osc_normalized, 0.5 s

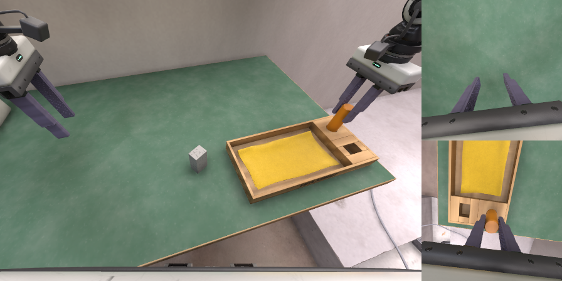R 516 -388 100, 0 0 -100, 96 29 0, 31. L 432 352 149, 1 0 -100, -96 -29 -1, 59. Base. Head 0 52. Camera 145 0 441, 62 0 -78, 0 -100 0

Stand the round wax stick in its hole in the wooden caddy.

[-0.003, 0.000, -0.078, 0.000, 0.000, 0.000, 1.00, 0.000, 0.000, 0.000, 0.000, 0.000, 0.000, 0.08, 0.000, 0.000, 0.000, 0.000, 0.000]
